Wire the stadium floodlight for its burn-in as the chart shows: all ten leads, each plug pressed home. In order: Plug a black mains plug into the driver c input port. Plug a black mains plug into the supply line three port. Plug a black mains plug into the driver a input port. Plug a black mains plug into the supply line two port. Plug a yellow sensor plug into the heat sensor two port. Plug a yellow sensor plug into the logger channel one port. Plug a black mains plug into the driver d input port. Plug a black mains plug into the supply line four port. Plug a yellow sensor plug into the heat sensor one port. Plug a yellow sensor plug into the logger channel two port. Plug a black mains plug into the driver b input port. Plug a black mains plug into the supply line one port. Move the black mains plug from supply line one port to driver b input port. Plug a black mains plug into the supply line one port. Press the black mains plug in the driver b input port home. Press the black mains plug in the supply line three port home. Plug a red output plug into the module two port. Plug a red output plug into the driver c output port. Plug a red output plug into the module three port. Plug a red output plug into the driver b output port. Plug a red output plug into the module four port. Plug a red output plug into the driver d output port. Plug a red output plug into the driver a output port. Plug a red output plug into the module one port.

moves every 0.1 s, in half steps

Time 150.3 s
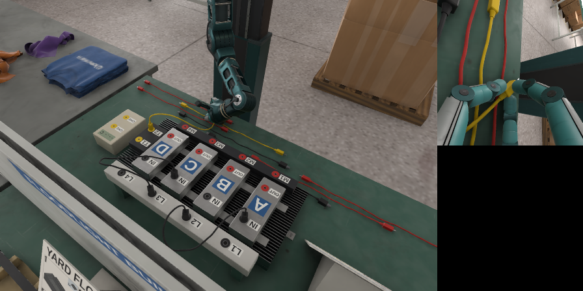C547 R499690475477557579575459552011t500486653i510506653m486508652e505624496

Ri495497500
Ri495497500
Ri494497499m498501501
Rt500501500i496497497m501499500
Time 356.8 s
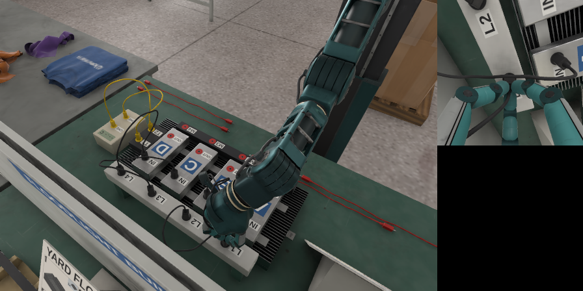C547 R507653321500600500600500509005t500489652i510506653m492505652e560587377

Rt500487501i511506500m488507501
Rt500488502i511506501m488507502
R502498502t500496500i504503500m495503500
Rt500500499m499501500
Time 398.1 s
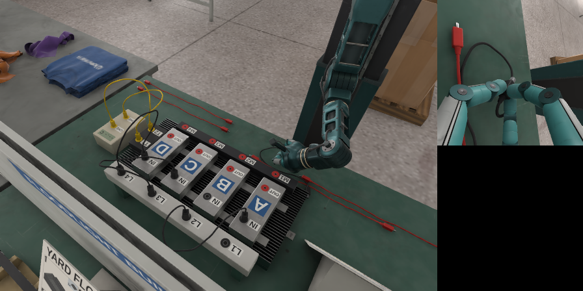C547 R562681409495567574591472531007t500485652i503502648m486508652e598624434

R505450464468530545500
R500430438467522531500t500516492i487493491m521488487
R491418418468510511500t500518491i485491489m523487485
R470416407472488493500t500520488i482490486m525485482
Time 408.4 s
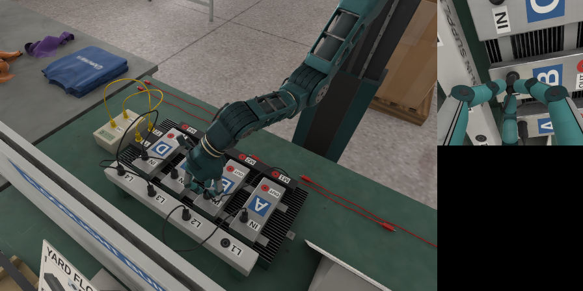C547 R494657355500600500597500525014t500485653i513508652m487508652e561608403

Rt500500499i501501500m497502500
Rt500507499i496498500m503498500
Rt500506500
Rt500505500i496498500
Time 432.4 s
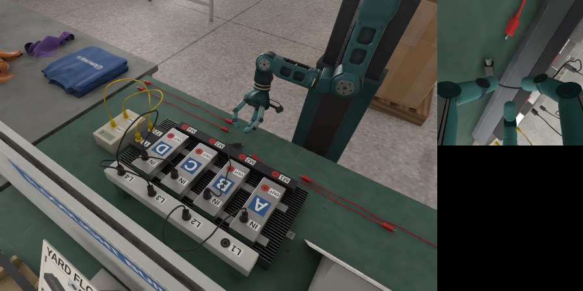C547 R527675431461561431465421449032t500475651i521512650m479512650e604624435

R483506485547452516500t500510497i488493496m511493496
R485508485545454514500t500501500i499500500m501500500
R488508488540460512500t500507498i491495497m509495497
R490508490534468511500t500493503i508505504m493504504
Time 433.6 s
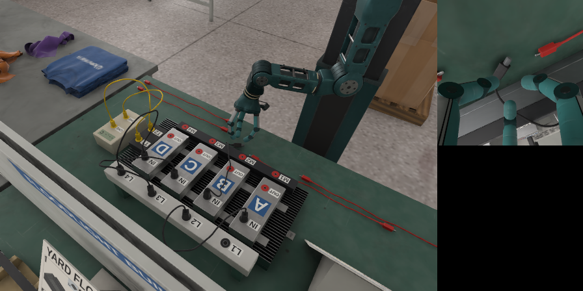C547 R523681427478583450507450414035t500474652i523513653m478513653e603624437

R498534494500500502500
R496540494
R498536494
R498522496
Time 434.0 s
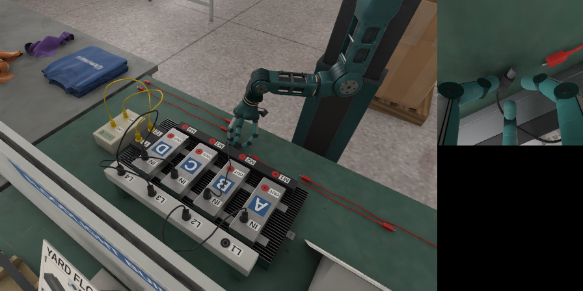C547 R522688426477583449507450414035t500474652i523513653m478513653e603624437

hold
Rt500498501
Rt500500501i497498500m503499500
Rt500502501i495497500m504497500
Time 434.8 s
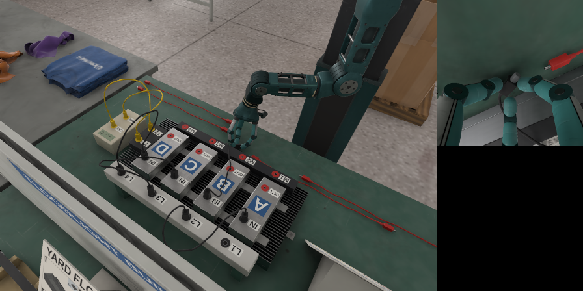C547 R522689426477583450507450414023t500480652i517510653m483510653e602624437

Rt500498500i500500499m505497500
R500502500t500503498i495497497m504498498
Rt500507496i489494494m509495495
Rt500512495i485491492m512493492
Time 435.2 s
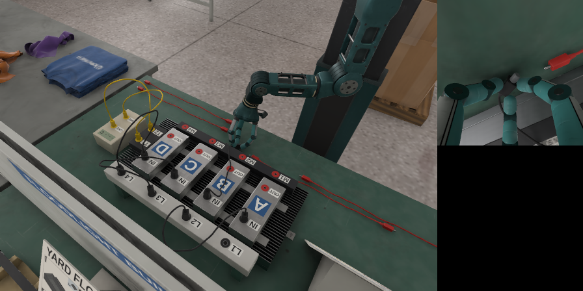C547 R522689426477583450507450414020t500480652i516509652m486508652e602624437

R500498500m512493493
R500486500i487492493m509494495
R500474500m507495496
R500480500t500511496i491493495m503498499
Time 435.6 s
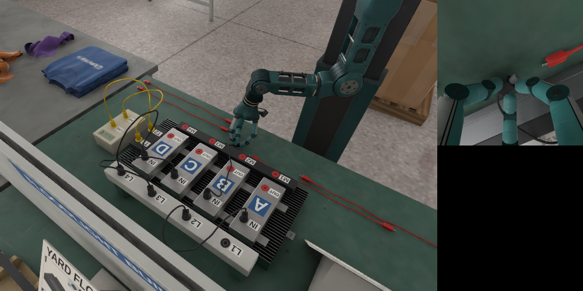C547 R522686426477583450507450414016t500480652i514508652m490506650e603624437

R500492500t500509497i493494497m500499500
Rt500509496i493494496m500499500
Rt500511495i493493496m500498499
R500500500502500500500i493493495m500498499
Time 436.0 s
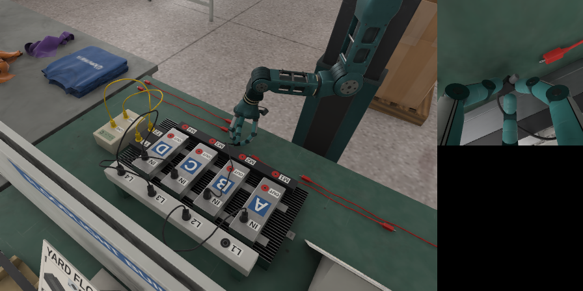C547 R522685426477583450507450414016t500480653i514508652m489506650e603624437

R506498498508502500500i493492496m500498500
R516496497516504501500i494492496m500497500
R520496495522504501500i494492496m500497500
R522498497524502499500i493491495m500497499
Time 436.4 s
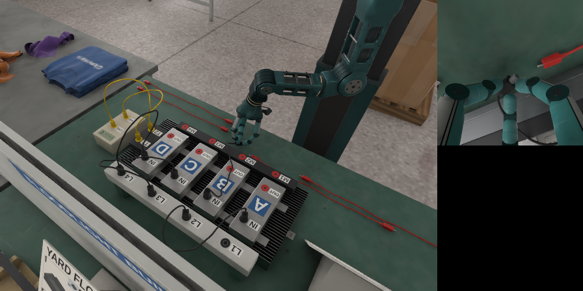C547 R525685426476588459505459409016t500480652i515508652m489506651e606624437

R520498497522502499500i494491495m500497499
R518496497522504499500i494491495m499497500
R518496497522504501500i494491495m499498500
R520498497522504501500t500511495i494491496m499498500
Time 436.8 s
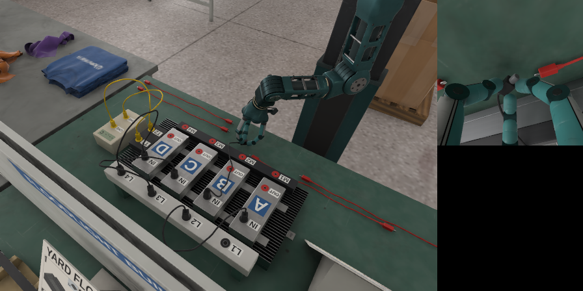C547 R529684426475593473503473404016t500480652i514508652m489506651e608624439

R522502497520504499500i494491496m499497500
R524504497520502499500i494491496m499497500
R524506497518502499500i494491496m499497500
R526508497518502499500i494491496m499497500
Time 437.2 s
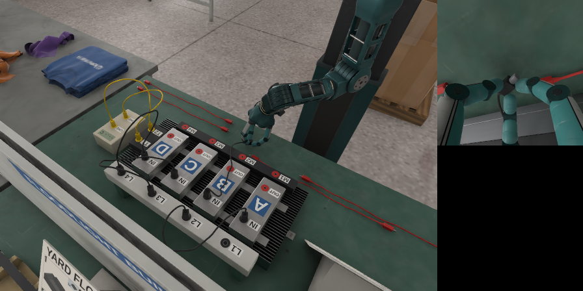C547 R534685425475596489501489401017t500481652i515508652m488507651e609624442

R526510497518504499500i493491496m499497500
R524510497518504499500i493491495m499497500
R516514497514502501500t500511495i493491495m499497500
R510518498508500500500t500509497i495493497m500498500
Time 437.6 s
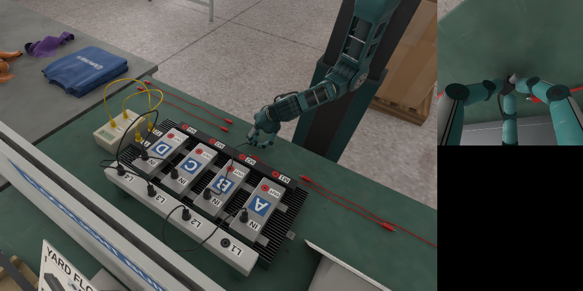C547 R539687425474597502499501400016t500481652i515508652m488507651e608624443

R506514500504500500500t500503499i498498499m500499500
R502506500t500499500i501500500m499500500
Rt500499500i501501500m499501500
Rt500498500i502501500m498501500
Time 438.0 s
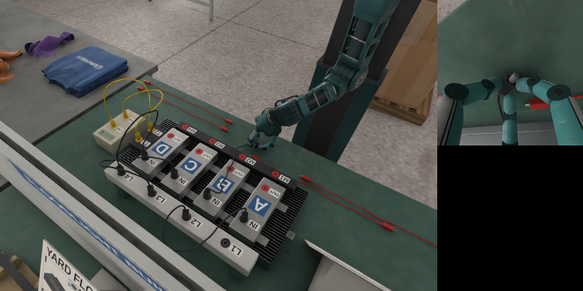C547 R539689425474597503499503400019t500479653i516509653m488507651e608624443

Rt500498499m497502500
Rt500495500i506503500m493504501
Rt500495500i506504500m492505501
Rm493504501
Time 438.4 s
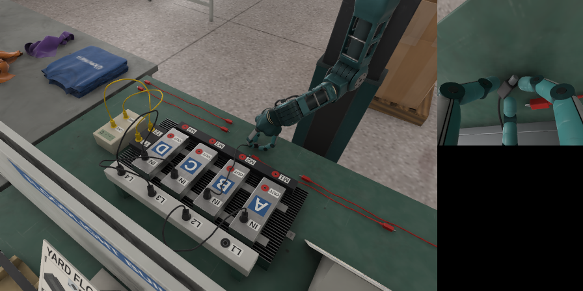C547 R539689425474597503499503400030t500474652i520512653m482510652e608624443

Rt500499500m495503501
R500496500
R500480500
R500464500
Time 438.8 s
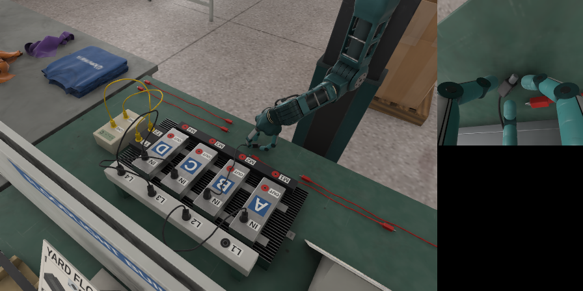C547 R539688425474597503498503400036t500473653i523513653m478513652e608624443

R500458500
R500464500
R500480500
hold
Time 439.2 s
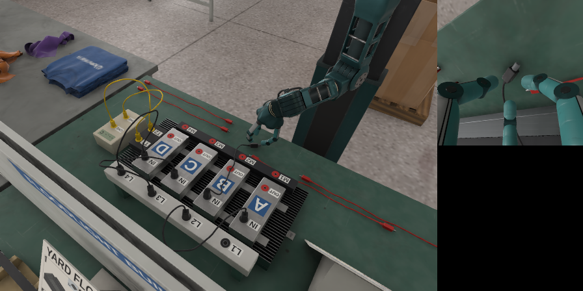C547 R539681425474597503499503400036t500473653i523513653m477513652e608624444

hold
R492496500496496488500t500503500i497498500m502499500
R484494501493490478500t500502499i497498499m503498499
R476494503489486472500t500506498i492495497m507496497
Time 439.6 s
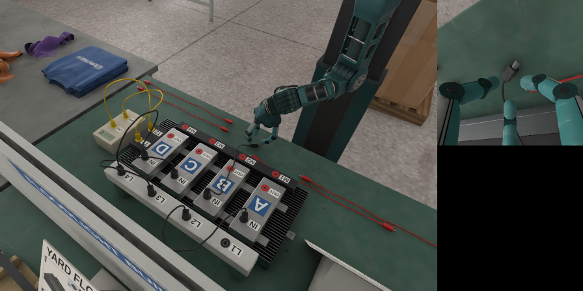C547 R538680425482598500502501400033t500475652i521512653m479512652e606624441

R474494505487484469500t500501500i499499500m501500500
R474492507487484467500t500503499i496497498m504498498
R474492507487482467500t500499501i502501501m499501501
R474492507487482465500t500501500i498499500m501499500
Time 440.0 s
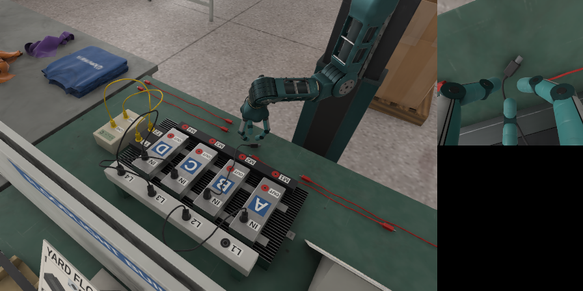C547 R533679426505599490513490401025t500478651i517510651m482510651e595624436

R472492505487482465500t500505499i494496498m505497498
R472492505487484467500t500500501i500500501m499500500
R474494505489484468500t500503499i496498498m504498499
R476494505489484470500t500498501i505503502m496502502
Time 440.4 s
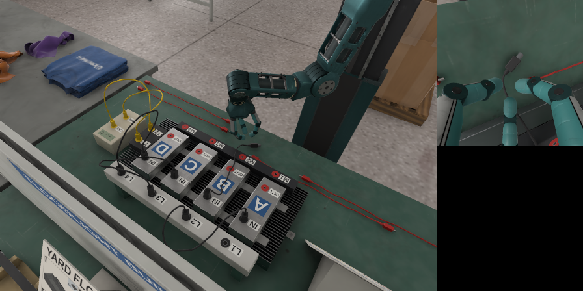C547 R529677427531594484520477405021t500479652i515509651m484509650e579622433

R480496503489486472500
R484500503491488476500t500498501
R488506502491488478500
R494512502493490482500
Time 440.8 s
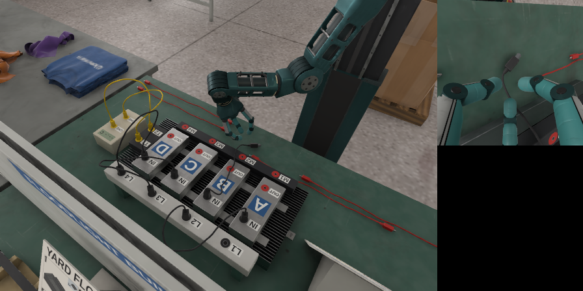C547 R526677428550585481524466409027t500478652i519511652m481511652e566618432

R498518500493492484500
R500522500495492484500
R500520500495492484500
R500518500495492486500
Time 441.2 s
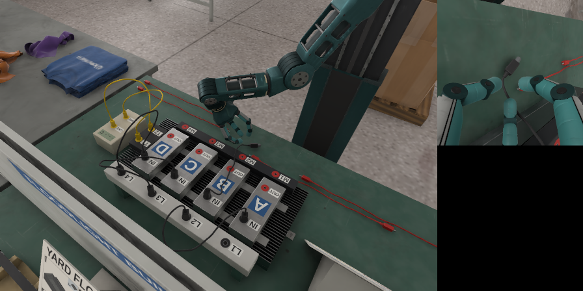C547 R526681428561577481524459412027t500478652i519511652m481511652e558614432

R500518500494494488500
R502516500494494490500
R502514498496494490500
R500512498496494492500
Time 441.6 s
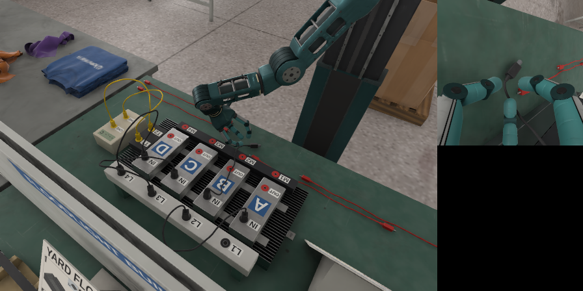C547 R526684428569570481524453415027t500478652i519511652m481511652e551610431

R500510500496496492500
R500510500498496494500
R500508500498496494500
R504508498498498496500
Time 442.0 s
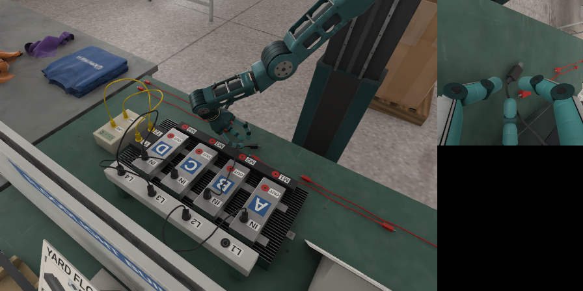C547 R526686428573566482524450417027t500478652i519511652m481511652e545605430

R510510498498498496500
R516512499
R520510497
R516508499
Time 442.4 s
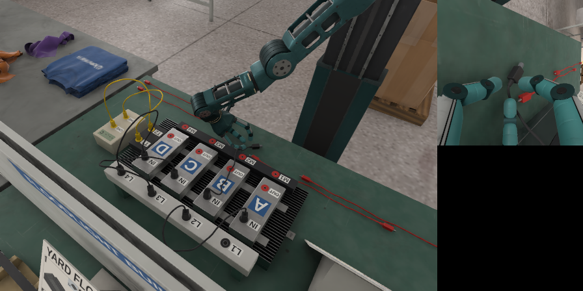C547 R529688427575564482524449418027t500478652i519511652m481511652e545606430

Rm500500501
hold
hold
hold
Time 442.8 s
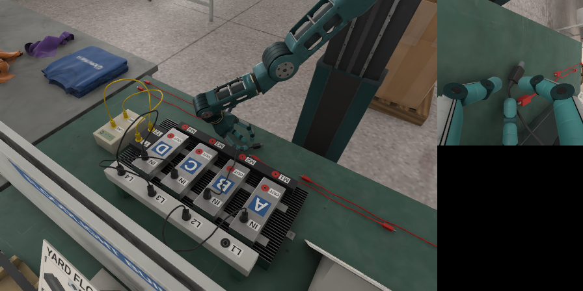C547 R530688427575564482524449418027t500478652i519511652m481511653e546606430

hold
R490500500500500506500
R482502501502500510500
R486502501502500508500
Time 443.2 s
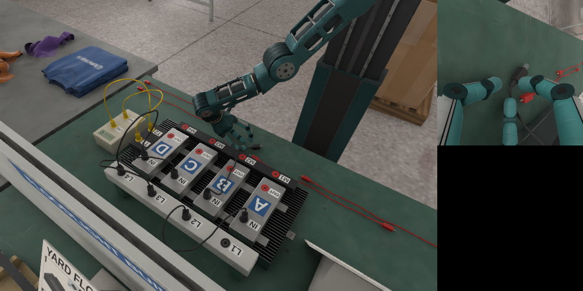C547 R528689427572567482526450417027t500478652i519511652m481511653e547607430

hold
hold
hold
R510502496498500496500
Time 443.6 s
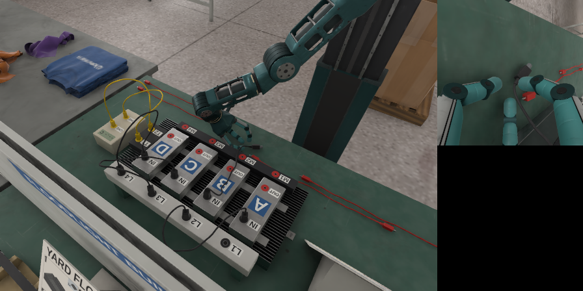C547 R527689427571568483527451417027t500478652i519511652m481511653e547607430

R518504491496500494500
R521506487494500492500
R520506489494500492500
R522504493496500492500t500498501
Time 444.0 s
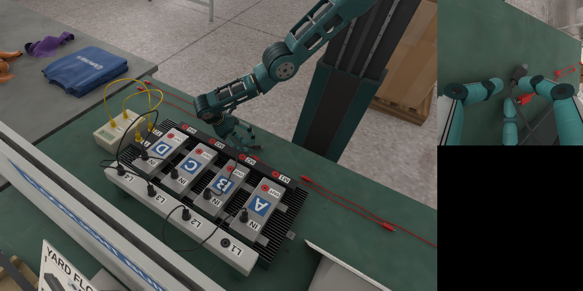C547 R531689426575564481524447419026t500480651i519511652m481511653e546606430

R526504495496500492500t500497502
R530504499494500492500t500496502
R530502501494502492500t500495502
R522502503t500494502
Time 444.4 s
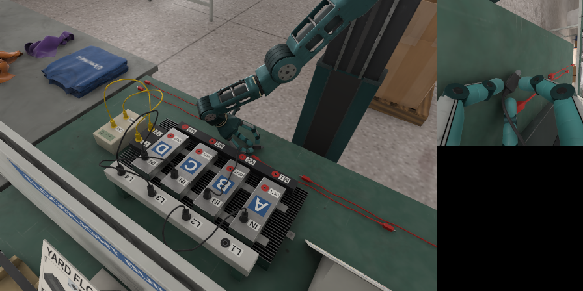C547 R536689425578559479521443420025t500481651i519511652m481511653e549608430

R512502500t500493502
hold
Rt500493503
Rt500490503i502501500m498501500
R504500500t500488503i503502500m497502500
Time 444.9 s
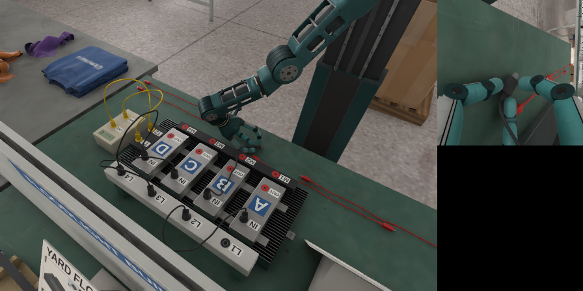C547 R537689425578558478520443421026t500480651i519511652m481511653e550609431

Rt500487503
Rt500487503
Rt500487503
R504502502498496498500t500487503
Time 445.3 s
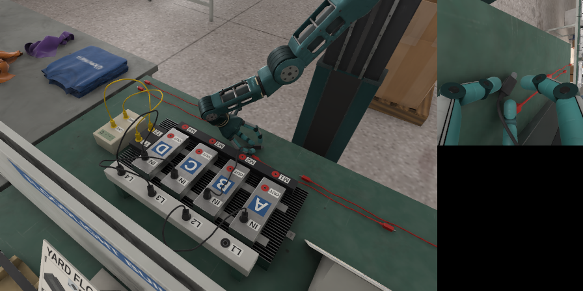C547 R537689425578558478520443421032t500477651i522513653m478513653e551609431

R508502502496494498500t500487503
R510504502494494498500t500487503
R510504502494494498500t500487503
R510506502t500487504
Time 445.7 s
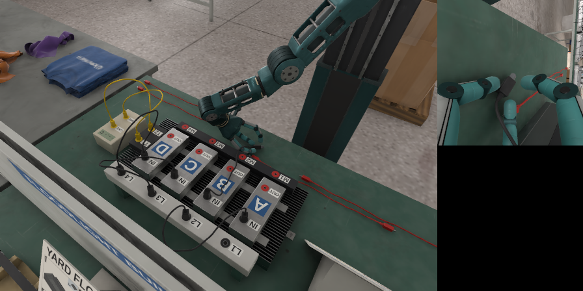C547 R537688425580557479523440424034t500475651i522513653m478513653e551610430

Rt500487504
hold
hold
Rt500499503i496497500m505497500
R508508502t500502502
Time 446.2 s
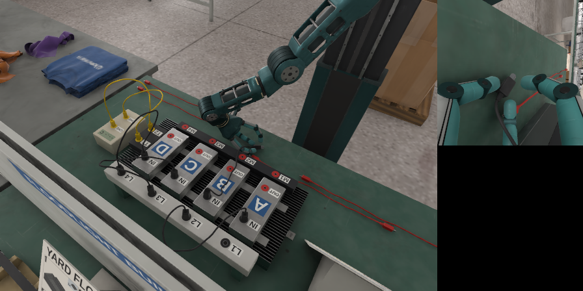C547 R537688425580557480524440424032t500476651i522512653m479512653e551610430

R510508500t500503501i496497500m505497500
Rt500504501i495497500m506497500
Rt500504501i495497500m505497500
Ri495497500m506497500
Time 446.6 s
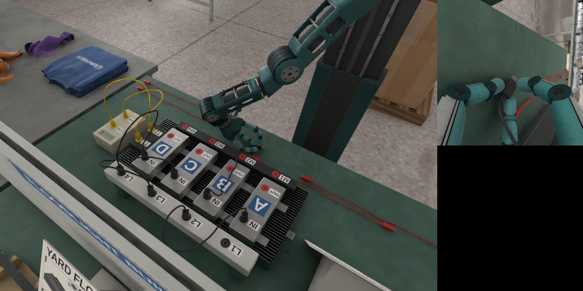C547 R538689425580556480523440424020t500482652i517510653m484509653e551610430

Rt500499500i495497500m501499499
R500502500i495497500
Ri495497500
Ri495497500
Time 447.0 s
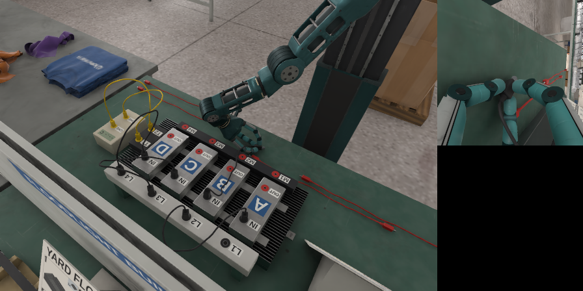C547 R539689425580556480523439424015t500483652i510506653m484509653e551610430

Ri495497500
R498498502i495497499
R494494504t500502499i496498497m506497497
R488486506t500506498i492495495m510494496
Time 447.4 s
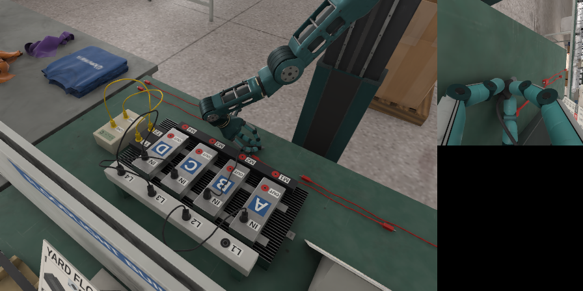C547 R538689425580556480523439424013t500482652i507504653m484509653e551610431

R484476507t500510496i490494492m513492493
R482472507t500506498i494497496m509495496
R484474507
R488482506
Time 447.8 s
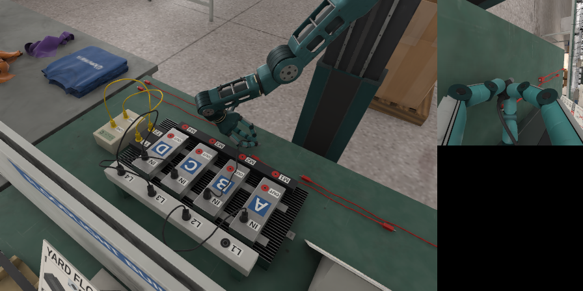C547 R535684427580556480523439424008t500483652i503502650m486508652e550609431

hold
hold
hold
Rt500510495i491495494m513492493
Rt500515492i485491489m520489488
